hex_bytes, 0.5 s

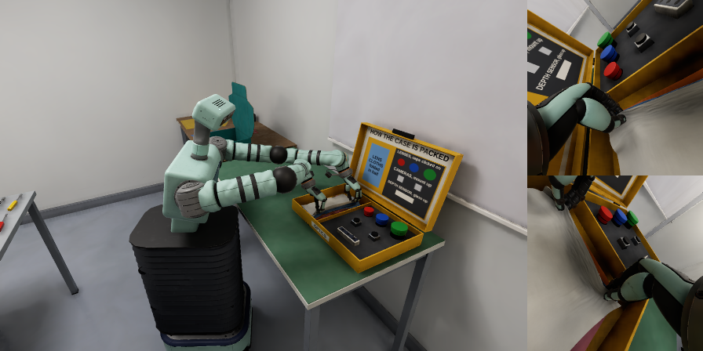R 215 708 1014, 0 100 0, 70 0 -72, 0, tips 13 33 106, 18 44 106, 2 41 106. L 382 708 1086, 0 100 1, -69 0 72, 0, tips 15 -34 103, 17 -46 104, 4 -48 104. Base. Camera 1556, -2 46 89, 100 4 0

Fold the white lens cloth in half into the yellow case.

7C98948A8800800800FFF80080080080080080080080080082B75D89B800800800FFF800800800800800800800800800800800800
